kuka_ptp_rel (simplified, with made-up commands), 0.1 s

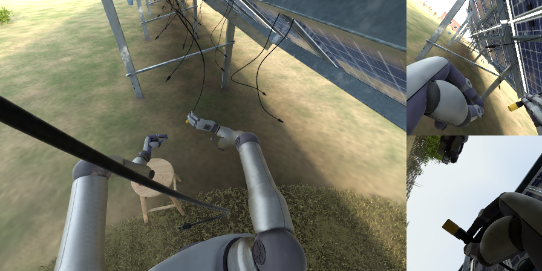R joints 24 82 59 -76 -86 -46, 762 -248 813, 96 26 9, -27 84 47, 10, tips 17 41 137, 24 68 139, 5 67 139, -13 61 134. L joints -7 80 87 -33 -63 69, 695 -57 766, 24 -96 -17, -97 -22 -14, 0, tips 16 -46 137, 23 -57 138, 5 -54 137, -11 -28 78. Camera 44 -30 1444, 63 -26 -73, -38 -93 0

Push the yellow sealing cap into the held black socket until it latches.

R: PTP_REL {A1 -0.03, A2 -0.52, A3 0.32, A4 0.01, A5 0.07, A6 0.18}
R: GRIP(0.0)
R: SET_thumb({thumb_x -1.0, thumb_y -3.0, thumb_z 2.0})
R: SET_index({index_x 0.0, index_y 2.0, index_z 1.0})
R: SET_middle({middle_x 0.0, middle_y 2.9, middle_z 0.9})
R: SET_ring({ring_x 0.0, ring_y 1.9, ring_z 0.9})
L: SET_thumb({thumb_x -0.3, thumb_y 3.1, thumb_z 0.0})
L: SET_index({index_x -0.1, index_y -3.0, index_z 0.0})
L: SET_middle({middle_x 0.0, middle_y -2.1, middle_z 0.7})
